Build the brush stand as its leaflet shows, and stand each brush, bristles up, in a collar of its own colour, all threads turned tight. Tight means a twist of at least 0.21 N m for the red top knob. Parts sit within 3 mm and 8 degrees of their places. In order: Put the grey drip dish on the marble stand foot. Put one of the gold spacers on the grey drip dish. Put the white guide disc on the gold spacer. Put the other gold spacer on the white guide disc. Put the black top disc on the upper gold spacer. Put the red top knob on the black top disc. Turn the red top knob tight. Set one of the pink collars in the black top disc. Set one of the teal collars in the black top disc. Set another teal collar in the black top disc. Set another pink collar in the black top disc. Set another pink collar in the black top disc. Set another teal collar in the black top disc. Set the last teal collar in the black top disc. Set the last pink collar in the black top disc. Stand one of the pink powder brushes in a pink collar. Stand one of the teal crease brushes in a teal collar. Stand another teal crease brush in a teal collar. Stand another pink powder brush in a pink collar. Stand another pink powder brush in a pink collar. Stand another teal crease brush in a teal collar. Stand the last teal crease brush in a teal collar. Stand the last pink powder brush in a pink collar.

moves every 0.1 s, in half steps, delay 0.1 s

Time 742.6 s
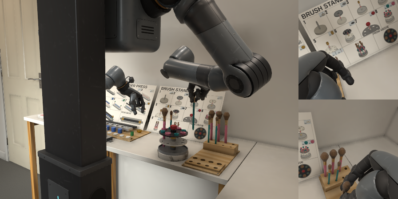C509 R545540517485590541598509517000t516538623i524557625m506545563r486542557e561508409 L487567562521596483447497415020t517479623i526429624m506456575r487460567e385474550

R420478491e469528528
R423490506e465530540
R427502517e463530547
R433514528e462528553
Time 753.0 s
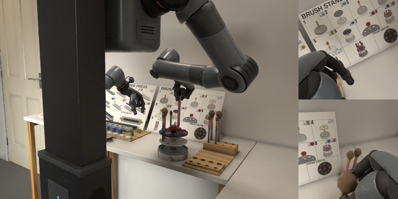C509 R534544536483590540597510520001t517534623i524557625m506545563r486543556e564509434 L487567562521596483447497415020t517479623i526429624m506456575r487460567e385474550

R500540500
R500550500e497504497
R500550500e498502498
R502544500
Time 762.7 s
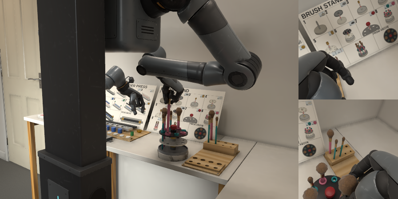C509 R521544516483591538598518503001t517533623i524557624m506545563r486543557e567506433 L487567562521596483447497415020t517479623i526429624m506456575r487460567e385474550

R500540498
R500548500
R500548500
R498546500e497502497
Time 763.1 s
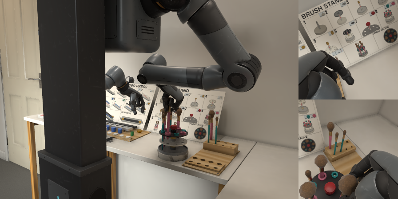C509 R521553516482591537598519503001t517533623i524557624m506545563r486543557e566508431 L487567562521596483447497415020t517479623i526429624m506456575r487460567e385474550

R500546500e498502500
R502546500e496504499
R500540498e494504499
R500530500
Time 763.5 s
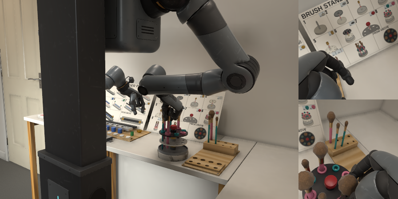C509 R521564516482591537598518503001t517533623i524557624m506545563r486543557e565509431 L487567562521596483447497415020t517479623i526429624m506456575r487460567e385474550

R500516500
hold
hold
R500500500
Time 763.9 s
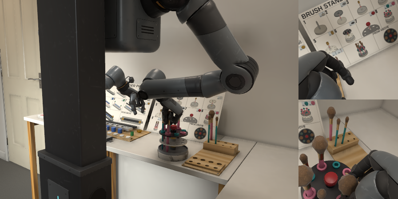C509 R521567516482591537598519503001t517533623i524557624m506545563r486543557e564509430 L487567562521596483447497415020t517479623i526429624m506456575r487460567e385474550

hold
hold
hold
hold
hold
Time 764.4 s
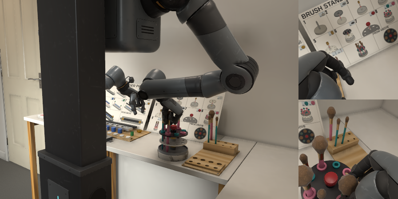C509 R521567516482591537598519503001t517533623i524557624m506545563r486543557e564509430 L487567562521596483447497415020t517479623i526429624m506456575r487460567e385474550

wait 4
R498502498t501504499i500496499
R497502495t500501500i500499500e490508490
Rt500499500i500501500e490508488
R498500498t500498500i500501500
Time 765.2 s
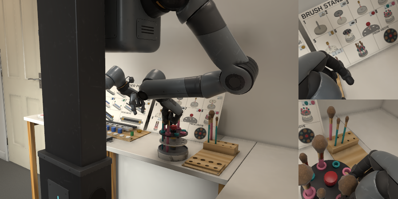C509 R521567516482591537598519503002t516533624i524557625m506545563r486543557e563510429 L487567562521596483447497415020t517479623i526429624m506456575r487460567e385474550

Rt500498500i500502500
R501500496t500497500i500503500
R505498485t501495500i501506500m500499504r500498504e498502479
R513496470t501497500m500498507r500497506e504496464
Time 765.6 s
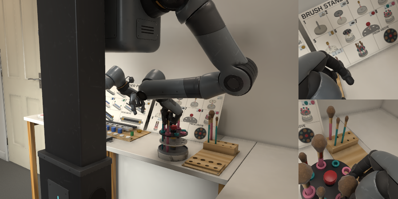C509 R521567515482591537598519503005t516531624i525559625m506545563r486543557e563510429 L487567562521596483447497415020t517479623i526429624m506456575r487460567e385474550

R530494457500502498500i500504500m500499509r500498507e518482455
R550494456i500501500r500499506e529468451
R573500475501504496500m500501505e534464458
R588506498503506497500e535462473
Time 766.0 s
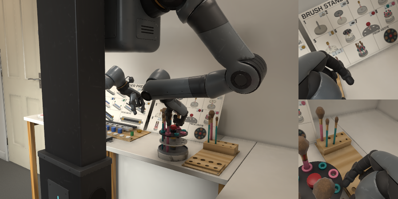C509 R525566508483591538598518502010t517527624i525565625m506543571r487540563e566506419 L487567562521596483447497415020t517479623i526429624m506456575r487460567e385474550

R593510524503506497500t500501500r500500501e530470494
R593510542501506494500m500500501r500500501e522478511
R590508550501506494500e518484522
R587508551503506495500e515486524
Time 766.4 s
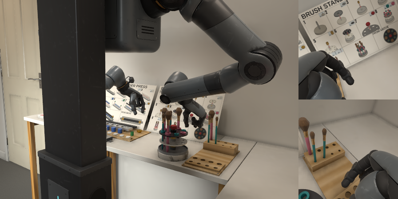C509 R547568511487591540599515498010t517528624i525564625m506544574r487540566e572500417 L487567562521596483447497415020t517479623i526429624m506456575r487460567e385474550

R590508550503506495500e513490525
R590508550503506495500e510490529
R584510549501504496500e508492530
R578508545501504496500e506494530
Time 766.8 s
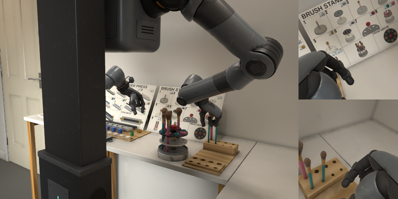C509 R567570522493591542599511493009t517528624i525564625m506544575r487540567e575497423 L487567562521596483447497415020t517479623i526429624m506456575r487460567e385474550

R562504534501504496500e505498524
R540502523503504497500e503498517
R518502510e500500508
hold
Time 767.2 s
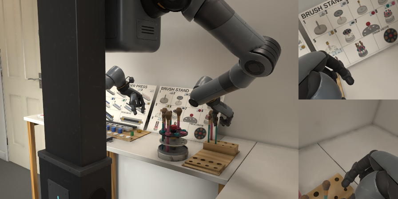C509 R581571530496590543599509491009t517528624i525564625m506544575r487540567e576496428 L487567562521596483447497415020t517479623i526429624m506456575r487460567e385474550

hold
hold
R494504507
R490506516502500498500
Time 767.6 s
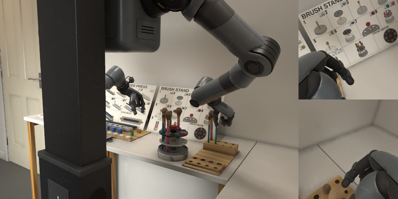C509 R581571531496590543599509491009t517528624i525564625m506544575r487540567e576497428 L487567562521596483447497415020t517479623i526429624m506456575r487460567e385474550

R489506522
R491504525502500500500t500503500i500498500
R493502523502500500500t500505500i500496500
R496500520t500505500i500496500
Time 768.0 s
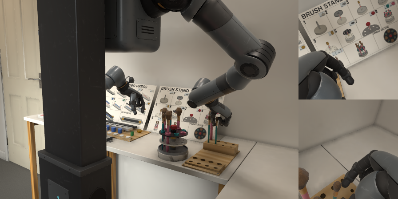C509 R580572535497590544599508491009t517529624i525564625m506544575r487540567e575499432 L487567562521596483447497415020t517479623i526429624m506456575r487460567e385474550

R498500510t500505500i500495500
Rt500505500i500495500
Rt500505500i500495500
Rt500505500i500495500
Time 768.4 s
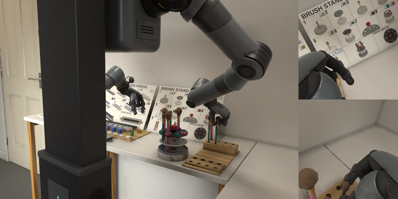C509 R579572538497589545599508491000t517535624i525559625m506544575r487540567e574499434 L487567562521596483447497415020t517479623i526429624m506456575r487460567e385474550

R500500500t500502499i500498499
Rt501506497i500494497m500500498r500500498
Rt501508497i499492497m500500497r500500497
Ri499493497
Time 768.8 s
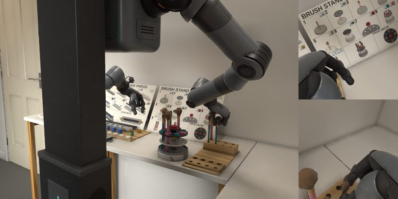C509 R579572538497589545599508491000t517536624i524557625m506544574r487540566e574499434 L487567562521596483447497415020t517479623i526429624m506456575r487460567e385474550

R500496500m500500497r500500497
R500482500m500500497r500500497
R500464502498500500500m500500497
R498448502496500501500m500500497r500500497e516478499
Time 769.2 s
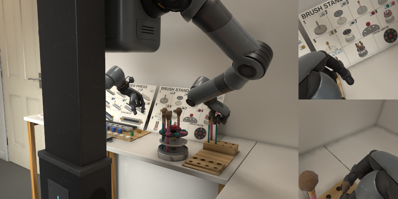C509 R579570538497589545599508491000t516537623i524556624m506544570r487540562e574499434 L487567562521596483447497415020t517479623i526429624m506456575r487460567e385474550

R489438502e518476500
R463440492i499493498m500500497r500501497e511488496
R434442484e503498495
R421442479t502507498m500500497r500501498
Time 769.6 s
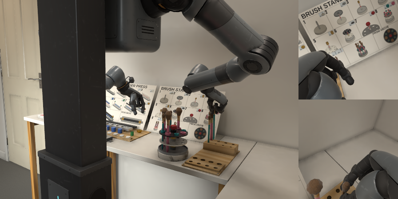C509 R573557537496590543599509491000t516537623i524556625m506544567r487541559e577495433 L487567562521596483447497415020t517479623i526429624m506456575r487460567e385474550

R417440478
R416442480
R416444480m500501499r500501499e488512518
R418460480e485516521
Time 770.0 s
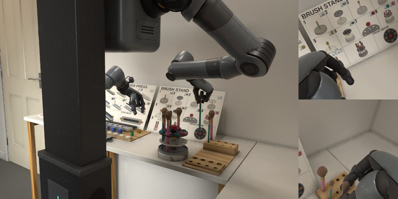C509 R555544532496590543599509491000t516537623i524556625m506544564r487542557e576497433 L487567562521596483447497415020t517479623i526429624m506456575r487460567e385474550

R426480482e479520522
R444500486
R461510490
R481512494
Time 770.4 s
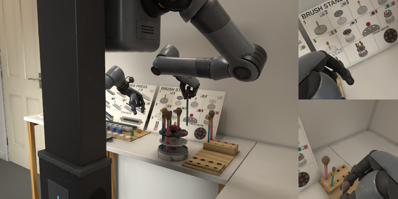C509 R541540528496590543599508491000t516537623i524556625m506545564r486542557e572501438 L487567562521596483447497415020t517479623i526429624m506456575r487460567e385474550

hold
hold
R500500500
hold
R496504501497500503500
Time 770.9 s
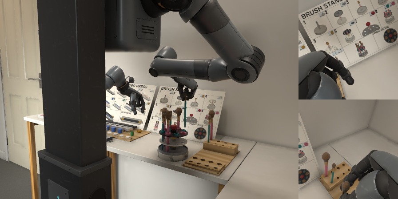C509 R540541528496590543599509491000t516537623i524556625m506545564r486542557e571502438 L487567562521596483447497415020t517479623i526429624m506456575r487460567e385474550

R496512501497500505500
R498520502
R500530500
R500542500
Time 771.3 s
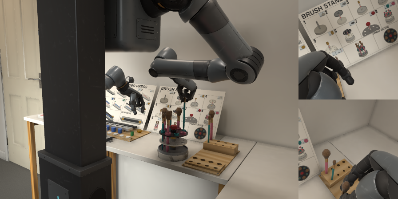C509 R539544528494591542599511490000t516537623i524556625m506545564r486542557e570503438 L487567562521596483447497415020t517479623i526429624m506456575r487460567e385474550

R500548498e497504497
R500550498t503507498i499492497e498504500
R502546500
R500546500
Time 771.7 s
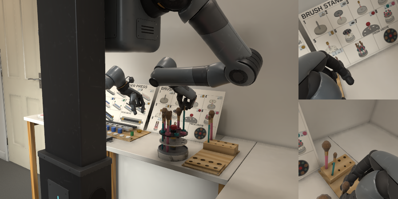C509 R539554528494591542599511490000t516537623i524556625m506545564r486542557e569504437 L487567562521596483447497415020t517479623i526429624m506456575r487460567e385474550

R500546500
R498540500
R498532498
R500518498
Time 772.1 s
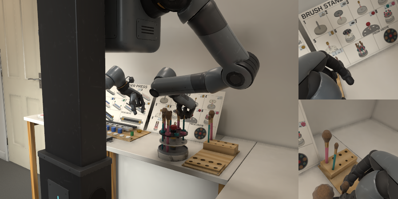C509 R539564529494591542599511491000t517537623i524556625m506545564r486542557e566507437 L487567562521596483447497415020t517479623i526429624m506456575r487460567e385474550

hold
hold
R504500501t502505499i500494498
R506502501t501502499i500498499
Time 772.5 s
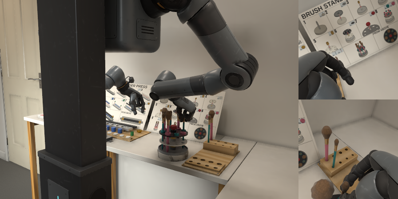C509 R539566528494591542599511491000t517537623i524556625m506545564r486542557e566507436 L487567562521596483447497415020t517479623i526429624m506456575r487460567e385474550

Rt500499500i500501500
Rt500499500i500501500
Rt500498500i500502500
R500500498t500498500i500502500
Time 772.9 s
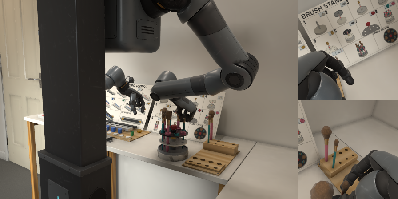C509 R540566529494591542599511491000t517536623i524558625m506545564r486542557e566507436 L487567562521596483447497415020t517479623i526429624m506456575r487460567e385474550

R503498486t500495500i500505500m500500502r500499502
R508496473t500495500m500499505r500499505
R520494465500502500500i500504500m500498507r500499505
R538496465500504500500m500499507r500499506
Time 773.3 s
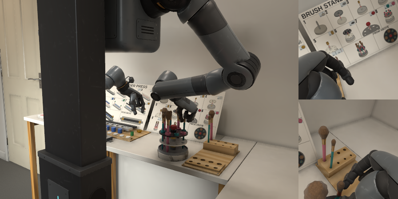C509 R540566526494591542599511491005t517531624i525562625m506545566r487541559e567506434 L487567562521596483447497415020t517479623i526429624m506456575r487460567e385474550

R561504480500508498500t500498500i500502500m500500506r500499505
R582512501500510498500r500499504
R586516520500512498500
R578516535500512498500m500500501r500500501e508490522
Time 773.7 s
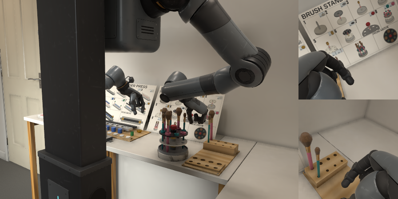C509 R553567521497591542598510485008t517529623i525564625m506544574r487540565e571503427 L487567561521596483447497415020t517479623i526429624m506456575r487460567e385474550

R565516549500512498500r500500501e504494540
R556512555500512498500
R540508543500508498500
R526504530500506498500
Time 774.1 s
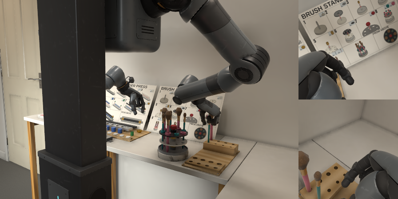C509 R569570531502590543597509476009t517528623i525565625m506544575r487540567e571502434 L487567562521596483447497415020t517479623i526429624m506456575r487460567e385474550

R511502515
hold
R500500500502500500500
R500500500
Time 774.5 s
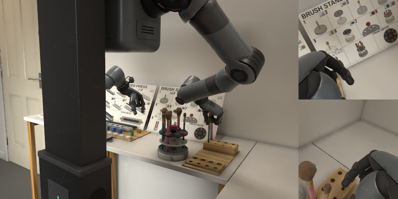C509 R572571536504590543596508474009t517528623i525565625m506544575r487540567e570503438 L487567562521596483447497415020t517479623i526429624m506456575r487460567e385474550

hold
hold
R496502507
R494506517502500500500
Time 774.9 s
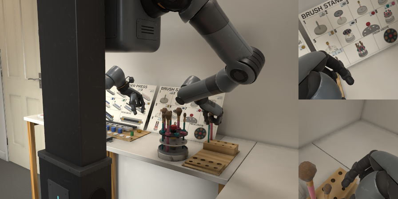C509 R572571536504590543596509474009t517528623i525565625m506544575r487540567e570503437 L487567562521596483447497415020t517479623i526429624m506456575r487460567e385474550

R495506523504500501500
R497504524t500502500i500498500
R497502522t500505500i500495500
R500500518
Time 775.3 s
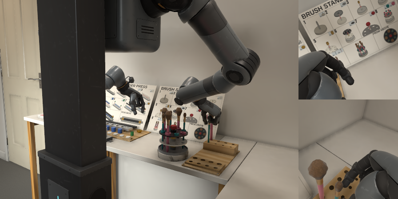C509 R571572541503589545596509474008t517529623i525564625m506544575r487540567e568504441 L487567562521596483447497415020t517479623i526429624m506456575r487460567e385474550

R500500510t500504500i500495500
Rt500504500i500495500
Rt500504500i500495500
Rt500504500i500495500
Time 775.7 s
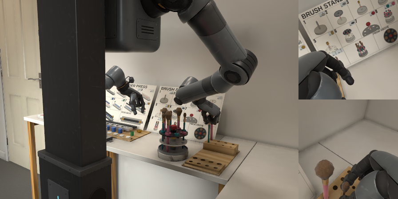C509 R571572543503589545596510474001t517534623i525558625m506544575r487540567e568504443 L487567562521596483447497415020t517479623i526429624m506456575r487460567e385474550

Rt500501500i500498500
R500500500t501504499i500495498m500500499r500500499
Rt501508497i499492496m500500497r500500497
hold
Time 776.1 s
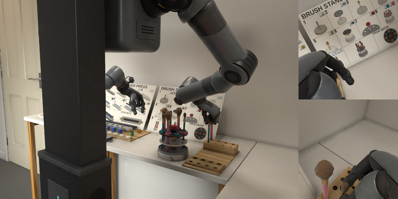C509 R571572543503589545596509474000t517535624i524556625m506544574r487540566e568504443 L487567562521596483447497415020t517479623i526429624m506456575r487460567e385474550

R500496500t501509497i499492497m500500497r500500497
R500482502t502508498m500500497r500500497e510490502
R500466502498498500500m500500497r500500497
R498448502i499491497m500500497r500500497
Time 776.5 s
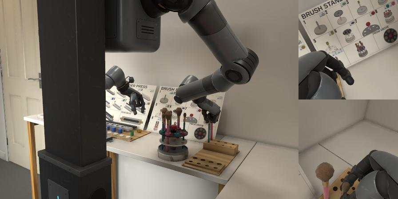C509 R571569543503589545596509474000t516537623i524556625m506544570r487540562e568503443 L487567562521596483447497415020t517479623i526429624m506456575r487460567e385474550

R491440494496496499500
R473442472498484500500m500500497r500501497e525480471
R452448449500474500500e532476446
R442452436500468500500e528476436
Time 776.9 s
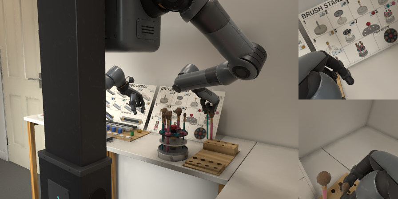C509 R567557539500590543598509482000t516537623i524555625m506544567r487541559e573500440 L487567562521596483447497415020t517479623i526429624m506456575r487460567e385474550

R439450434500466500500t503508498m500501498r500501498e526472436
R439450434500466500500e523468440
R438450436498466500500e523466441
R437454441498466502500e517468448
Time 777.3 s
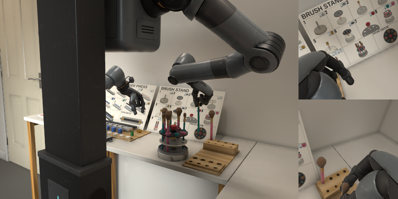C509 R553546524490590542599508507000t516537623i524555625m506545565r487542557e578494426 L487567562521596483447497415020t517479623i526429624m506456575r487460567e385474550

R436462447500466502500e514472456
R433478461500466500500e505486475
R433494479500468500500e499500494
R444506494500476502500e495508505
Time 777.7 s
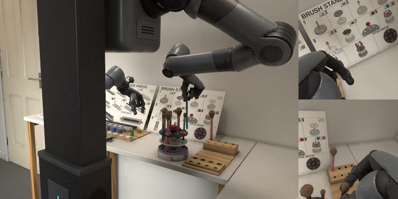C509 R538540514480590538595508532000t516537623i524555625m506545564r487542556e581488417 L487567561521596483447497415020t517479623i526429624m506456575r487460567e385474550

R459512501500484502500e494512509
R479510504500492500500
hold
hold
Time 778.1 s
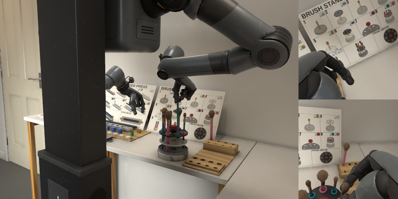C509 R531541514476590535591508541000t516537623i524555625m506545564r487542556e580491419 L487567562521596483447497415020t517479623i526429624m506456575r487460567e385474550

hold
hold
R500502500497500503500
R500506500495500505500
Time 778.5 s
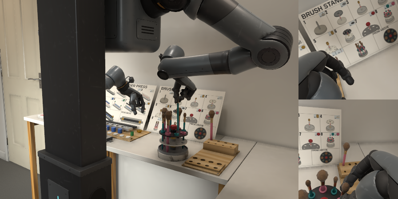C509 R531542514475590535591509541000t516537623i524555625m506545564r487542556e580491419 L487567562521596483447497415020t517479623i526429624m506456575r487460567e385474550

R500510498495500505500
R500514498497500505500t504508498m500500499r500501500
R500520500
R500528500
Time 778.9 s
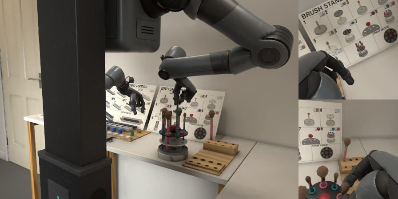C509 R531544513472590532590514541000t516537623i524555625m506545564r486542556e580490418 L487567562521596483447497415020t517479623i526429624m506456575r487460567e385474550

R500540500
R500550500e491512502
R500550498e493510505
R500544500500500500500
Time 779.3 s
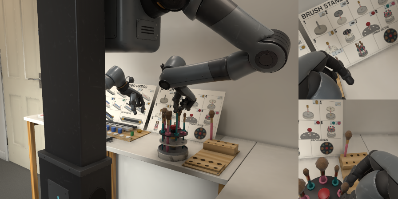C509 R531554514472590532590514541000t517536624i524555625m506545563r486543556e578493418 L487567562521596483447497415020t517479623i526429624m506456575r487460567e385474550

R500544500
R500544498
R498540500
R500530500
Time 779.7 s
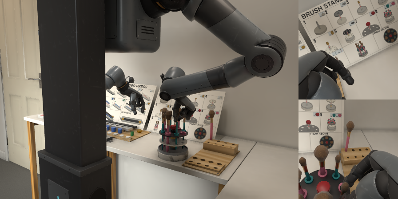C509 R531563514472590532590514541000t517536624i524555625m506545563r486543556e576496418 L487567562521596483447497415020t517479623i526429624m506456575r487460567e385474550

R500516500
hold
R500500500
hold
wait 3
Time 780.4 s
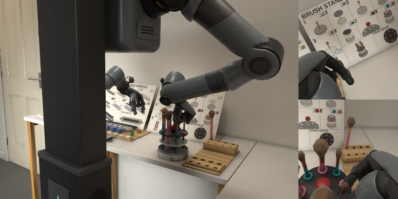C509 R531566514472590532590514541000t517536624i524555625m506545563r486543556e575498418 L487567562521596483447497415020t517479623i526429624m506456575r487460567e385474550

hold
R501500496t502505498i500495498
R501502494t500501500i500499500
Rt500499500i500501500
Rt500498500i500501500
Rt500498500i500502500
